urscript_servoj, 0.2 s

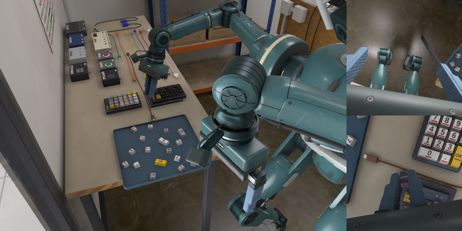R joints 57 108 -60 106 105 -66 164, 358 -529 865, 34 9 -94, 26 -97 0, 14. L joints 125 13 -102 71 -57 98 -123, 479 41 1047, 0 0 -100, 0 -100 0, 110. Torso joints 254. Base. Camera 714 264 1465, -38 -67 -64, -85 53 -4
servoj([0.9887, 1.8882, -1.0499, 1.8479, 1.8295, -1.1451, 2.8548]) # right
rq_move(223) # right
servoj([2.1786, 0.2262, -1.7732, 1.2387, -0.9951, 1.7154, -2.1465]) # left
rq_move(0) # left
set_torso([0.254])
set_base([0.000, 0.000, 0.0000])

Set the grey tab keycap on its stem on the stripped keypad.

servoj([0.9840, 1.9107, -1.0562, 1.8639, 1.8216, -1.1271, 2.9101]) # right
rq_move(234) # right
set_base([0.000, 0.000, -0.0001])
